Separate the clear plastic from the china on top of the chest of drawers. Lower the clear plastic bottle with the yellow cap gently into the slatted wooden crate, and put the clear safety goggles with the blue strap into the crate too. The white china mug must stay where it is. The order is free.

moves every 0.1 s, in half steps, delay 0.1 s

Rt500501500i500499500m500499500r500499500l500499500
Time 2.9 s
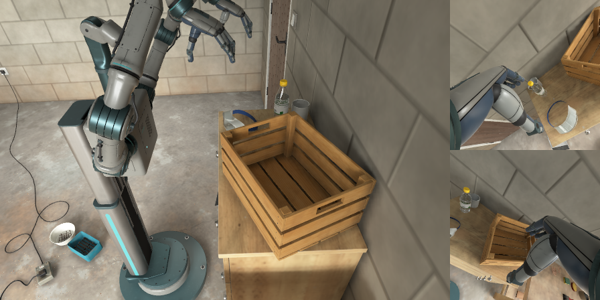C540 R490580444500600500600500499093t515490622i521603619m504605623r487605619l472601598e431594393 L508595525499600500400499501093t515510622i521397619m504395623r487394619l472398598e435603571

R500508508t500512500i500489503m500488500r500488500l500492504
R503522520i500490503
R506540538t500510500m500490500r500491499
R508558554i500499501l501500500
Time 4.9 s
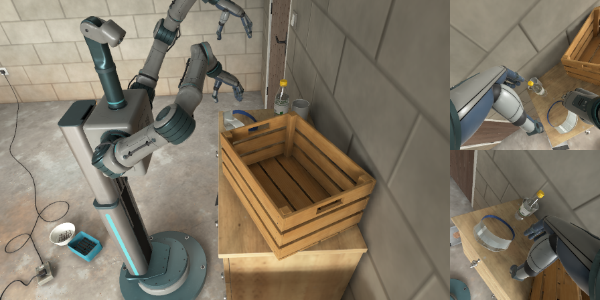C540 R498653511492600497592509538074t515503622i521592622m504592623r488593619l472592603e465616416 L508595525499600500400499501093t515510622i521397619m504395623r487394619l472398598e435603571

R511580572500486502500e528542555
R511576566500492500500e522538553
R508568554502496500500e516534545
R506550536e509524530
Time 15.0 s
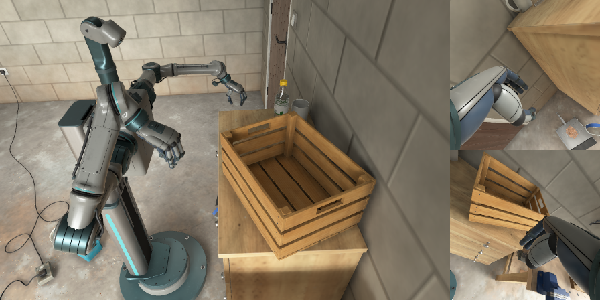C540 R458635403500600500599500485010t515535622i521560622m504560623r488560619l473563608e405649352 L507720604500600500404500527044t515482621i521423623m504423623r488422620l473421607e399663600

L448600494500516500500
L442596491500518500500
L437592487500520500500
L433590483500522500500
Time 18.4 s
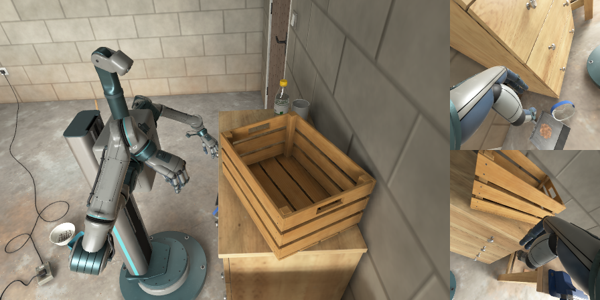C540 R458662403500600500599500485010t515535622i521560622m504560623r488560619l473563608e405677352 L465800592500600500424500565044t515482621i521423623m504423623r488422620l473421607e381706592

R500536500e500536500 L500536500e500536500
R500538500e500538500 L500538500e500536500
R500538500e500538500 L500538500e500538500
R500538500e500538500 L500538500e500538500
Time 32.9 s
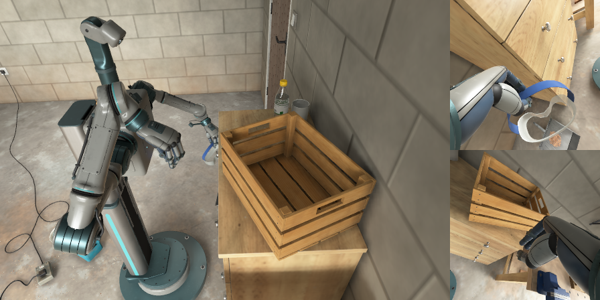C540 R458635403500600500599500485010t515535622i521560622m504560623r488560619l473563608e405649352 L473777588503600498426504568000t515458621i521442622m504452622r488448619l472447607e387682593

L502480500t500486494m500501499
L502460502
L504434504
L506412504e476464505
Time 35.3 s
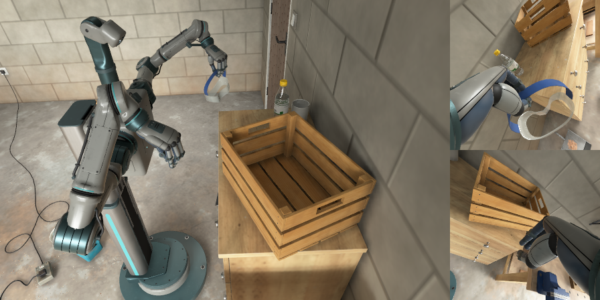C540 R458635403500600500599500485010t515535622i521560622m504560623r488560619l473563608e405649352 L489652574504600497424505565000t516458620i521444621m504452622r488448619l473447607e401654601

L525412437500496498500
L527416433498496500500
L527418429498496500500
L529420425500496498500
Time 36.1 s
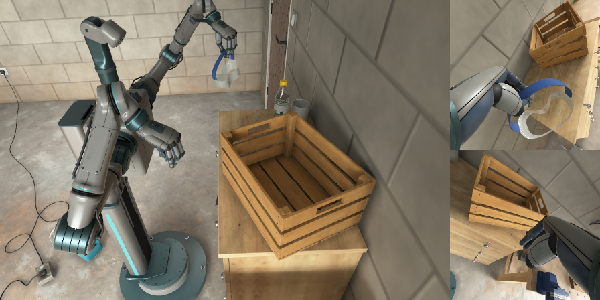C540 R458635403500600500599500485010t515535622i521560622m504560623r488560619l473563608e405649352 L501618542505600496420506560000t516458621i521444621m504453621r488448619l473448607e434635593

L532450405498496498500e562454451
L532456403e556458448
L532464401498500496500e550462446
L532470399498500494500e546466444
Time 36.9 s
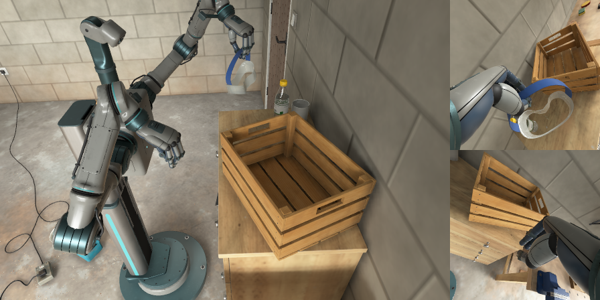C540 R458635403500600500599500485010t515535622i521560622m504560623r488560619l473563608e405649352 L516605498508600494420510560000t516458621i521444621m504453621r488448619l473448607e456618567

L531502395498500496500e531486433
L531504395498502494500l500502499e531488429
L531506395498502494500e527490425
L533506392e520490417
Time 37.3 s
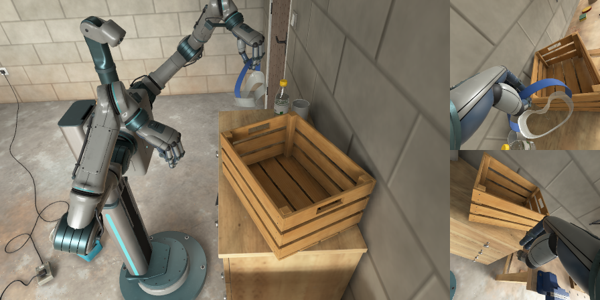C540 R458635403500600500599500485010t515535622i521560622m504560623r488560619l473563608e405649352 L523605475510599492421513560000t516458621i521444621m504453621r488448619l472448606e462615551

L533506392496500496500t499486495l501497501e518490411
L533504392e510494407
L531506395498502494500e506496404
L531510395498502494500m501502499l501505499e497500396
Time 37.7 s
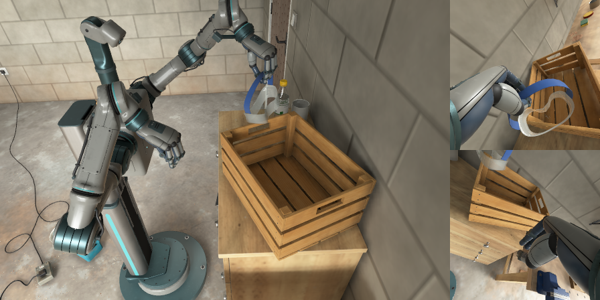C540 R458635403500600500599500485010t515535622i521560622m504560623r488560619l473563608e405649352 L530607452512599491422515560000t515458621i521444621m504452622r488448619l473444607e465613529

L532528401e494508404
L530548409498500496500e499520422
L527572423l501504499e508534454
L523588439
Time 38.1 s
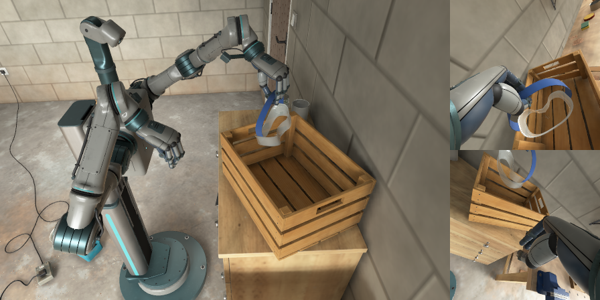C540 R458635403500600500599500485010t515535622i521560622m504560623r488560619l473563608e405649352 L536617432513599490422516561000t516458621i521444621m505452622r488448619l472447607e465617511

L522596451498500498500
L520598455
L518600455
L516600451e513548479
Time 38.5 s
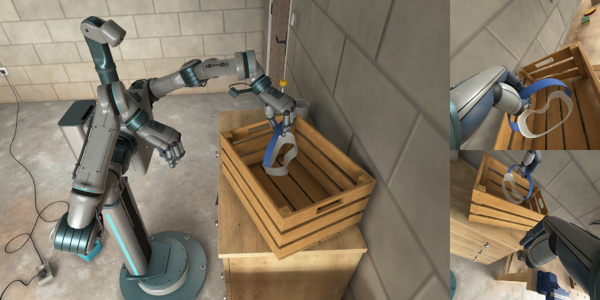C540 R458635403500600500599500485010t515535622i521560622m504560623r488560619l473563608e405649352 L540638421514599490422517561000t516458621i521444621m505452622r488448619l472448607e468625509

R500500498 L516596455
L514592459
L511576473
L505564484
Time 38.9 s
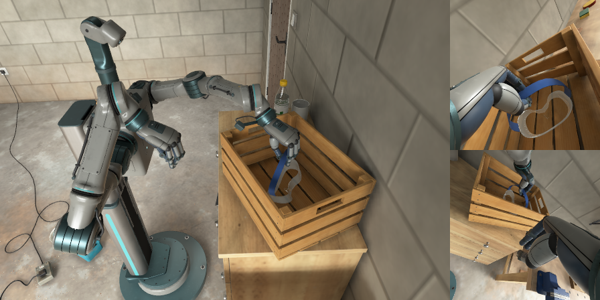C540 R459635403500600500599500485010t515535622i521560622m504560623r488560619l473563608e405649352 L543658413514599490422517561000t516458621i521444621m505452622r488448619l472448607e470633503

L502546494i500509497m500503498l501502499
L500534498e508520508
L500518500t499489495m500504498
R500500500 Lt502483491i499504499m500504498l499497501
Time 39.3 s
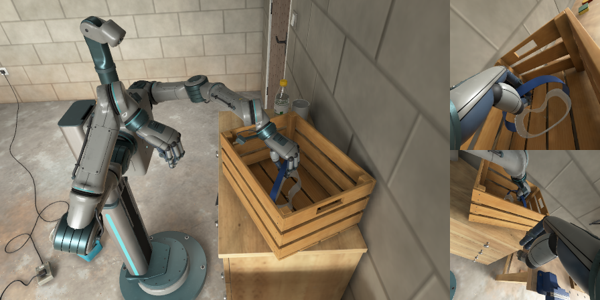C540 R458635403500600500599500485010t515535622i521560622m504560623r488560619l473563608e405649352 L543666412514598489422518560000t515455620i521446621m505451622r488448619l473450606e471637504

hold
Lt502484491l500498501
Lt502484492i499508498
Ll500501500
Lt501489495i500505499m500500499r500497501l499498500
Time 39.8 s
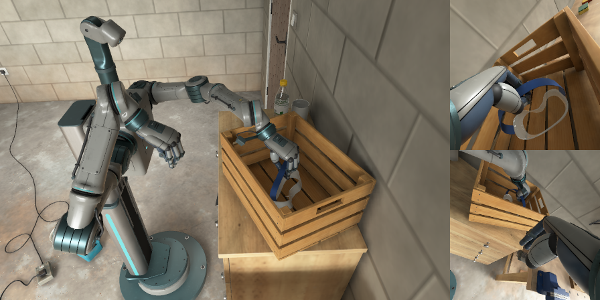C540 R458635403500600500599500485010t515535622i521560622m504560623r488560619l473563608e405649352 L543665412514598489422518560000t516452619i521443622m505451622r488448619l473447607e472637504

Lt500509501i500490502m499487502r499487502l497486501
Lt499533503i501476502m499467502r499470501l498474500
Lt499538503i500472501m500467501r500469500l500473498
Lt499532502i500479500m500479499
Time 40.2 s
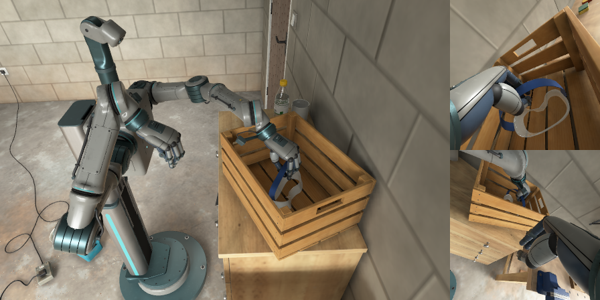C540 R458635403500600500599500485010t515535622i521560622m504560623r488560619l473563608e405649352 L543665412514598489422518560027t515470622i521427624m504429625r487427621l470428608e471637504

Lm500489498r501490498l502491498
Lt500506499l501493498
Lr500498499
hold
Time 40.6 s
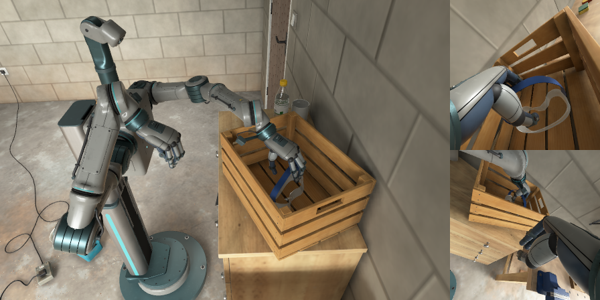C540 R458635403500600500599500485010t515535622i521560622m504560623r488560619l473563608e405649352 L543665412514598489422518560065t515493623i521412623m504413623r488412619l472413605e471637504

hold
L500492502
L498478502
L496456504
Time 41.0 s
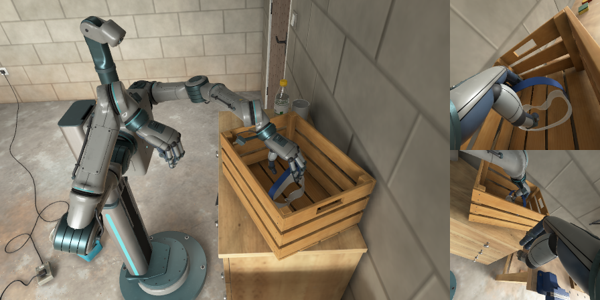C540 R458635403500600500599500485010t515535622i521560622m504560623r488560619l473563608e405649352 L543664412514598489422518560066t515493622i521412623m504412623r487412619l472411604e471636504

L492434504
L495426526
L503438560498498502500e510478552
L512454592496494504500t500498500m500501500r500504500l500503501e520486581
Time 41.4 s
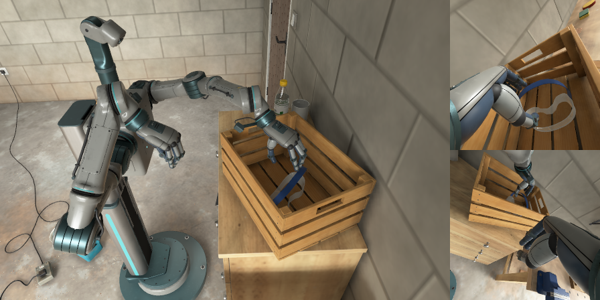C540 R458635403500600500599500485010t515535622i521560622m504560623r488560619l473563608e405649352 L542651416514598489422518560066t515493622i521412623m504412623r487411619l472411604e471630508

L519466607494488508500t500490499i500504500m500503500e516488589
L519472611492482510500t500497500i500501500m500501500e510490590
L517476611491480512500t500491499i500504500m500503500e504494590
L517478611491480512500t500502500i500501500e498496586
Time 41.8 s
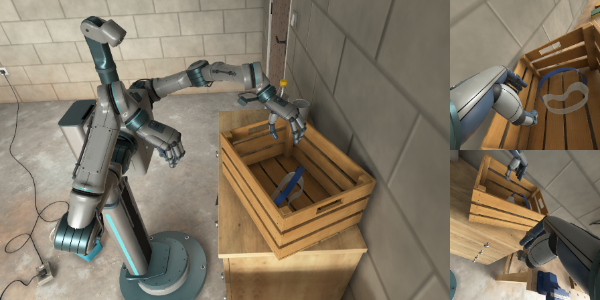C540 R459635403500600500599500485010t515535622i521560622m504560623r488560619l473563608e405649352 L546643438510598486416516551058t515487622i521414623m504414623r487415619l472414605e473628528

L519480613489478513500t500496500i500504500m500503500e495496578
L521480613489476513500t500505500i500499500m501500500e491500572
L519482613487476513500t500503500i500499500e489504571
L517486611486478511500i500499500e485506571
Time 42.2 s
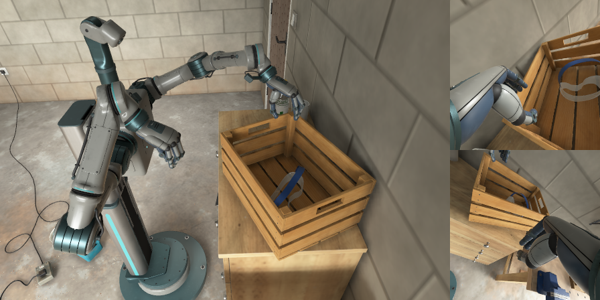C540 R458635403500600500599500485010t515535622i521560622m504560623r488560619l473563608e405649352 L549639462505597478407512535056t515487622i521416623m504416623r487415619l472414605e471628545

L517488611486476511500e479506569
L515494613486474509500m499500500e479510567
L513500616486474509500
L513504614484476509500
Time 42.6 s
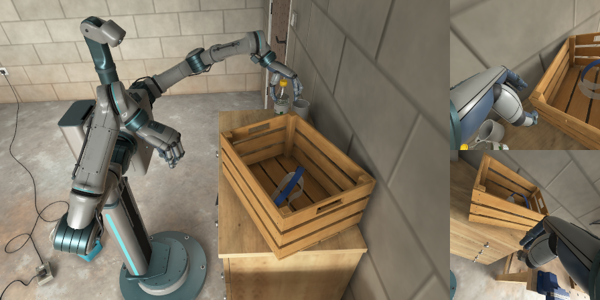C540 R458635403500600500599500485010t515535622i521560622m504560623r488560619l473563608e405649352 L552637486503595468402509516058t515489622i521416623m504416623r487415619l472414605e466630561

L513504612484476507500
L511504614484476505500e472518555
L511502614484476505500e470522551
L511506614486478505500e470520545
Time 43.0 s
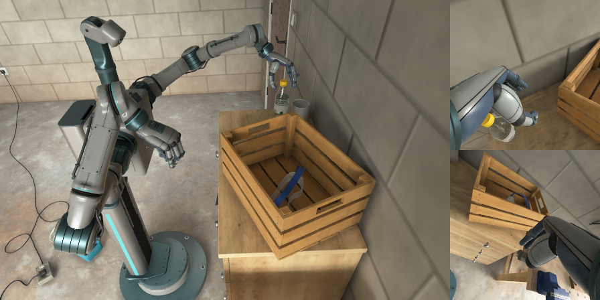C540 R458635403500600500599500485010t515535622i521560622m504560623r488560619l473563608e405649352 L555638511506590458400505497058t515489622i521416623m504416623r487415619l472414605e459634573

L511506614486478505500e472518539
L511506606486480503500
L510506594488482501500
L507508574492486500500
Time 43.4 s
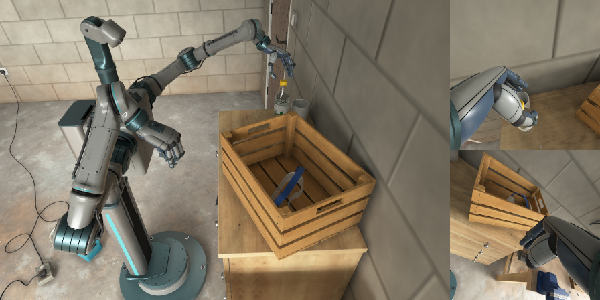C540 R458635403500600500599500485010t515535622i521560622m504560623r488560619l473563608e405649352 L557639534511586449402501481058t515489622i521416623m504416623r487415619l472414605e453637581

L506510552494490500500
L505508530
hold
hold
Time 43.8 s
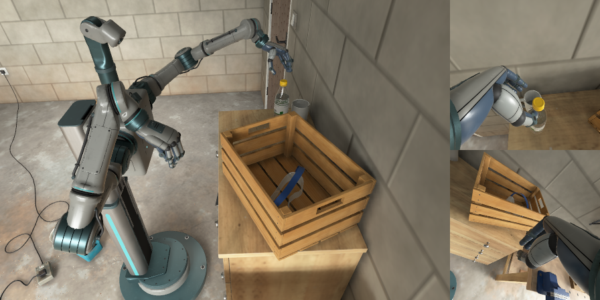C540 R458635403500600500599500485010t515535622i521560622m504560623r488560619l473563608e405649352 L559640544514584447403500475058t515489622i521416623m504416623r487415619l472414605e451638583

L500500498
hold
L500508496
L501518488
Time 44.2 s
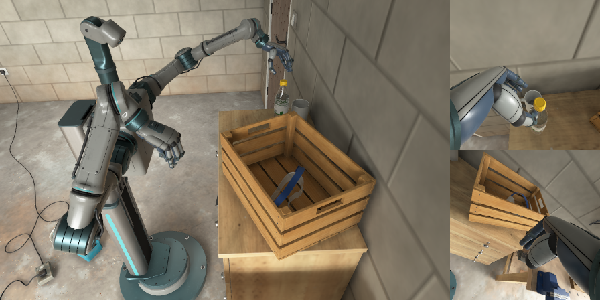C540 R458635403500600500599500485010t515535622i521560622m504560623r488560619l473563608e405649352 L559640544514584447403500475058t515489622i521416623m504416623r487415619l472414605e451638583

L503532480t500496500i500504500m500505500r500505500l500505501
L505544472e506520502
L507546472m500505500r500505500l500503501
L507538478t500498500i500503500
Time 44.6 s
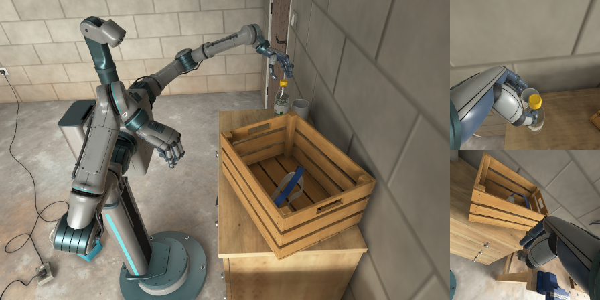C540 R458635403500600500599500485010t515535622i521560622m504560623r488560619l473563608e405649352 L559648539514584447403500475051t515486622i521419623m504420623r487420619l472419606e452642583

L503524486t500498500l500501500
Lt500501500i500499500
L500502498t500494500i500503500m500503500
Lt500499500i500501500m500501500
